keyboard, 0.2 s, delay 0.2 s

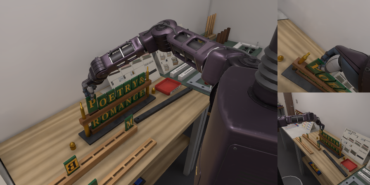R -223 509 687, 1 100 -1, -73 1 68, 4, tips 13 31 105, 20 48 105, 6 47 105, -9 35 47, -18 35 42. Base. Camera 729, -1 58 82, 100 1 0

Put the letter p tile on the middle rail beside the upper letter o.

> d1 f5 q1 l1 x3
